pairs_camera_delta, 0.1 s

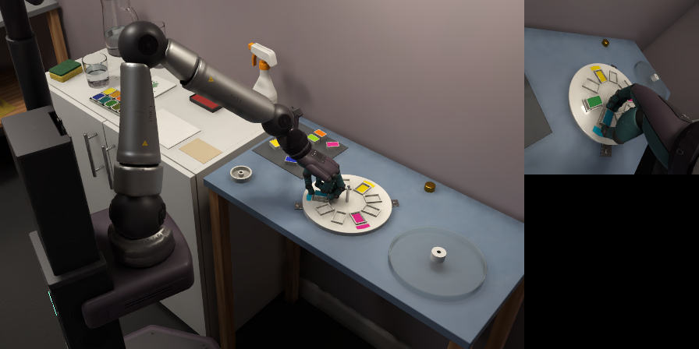R 150 43 1509, 0 78 62, 97 14 -18, 34, tips 15 22 124, 24 71 126, 6 71 125, -10 43 56, -22 42 51. Base. Camera 1006, 0 -78 -62

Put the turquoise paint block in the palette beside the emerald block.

position x=-6 y=-25 z=-5 rotation rx=-0.1 ry=-2.4 rz=-1.9 grip=+5 thumb thumb_x=+0 thumb_y=-1 thumb_z=+0 index index_x=+0 index_y=+2 index_z=+0 middle middle_x=+0 middle_y=+2 middle_z=+0 ring ring_x=+0 ring_y=-1 ring_z=+5 little little_x=+1 little_y=-1 little_z=+5 | base forward=+0 left=+0 turn_left=+0.0
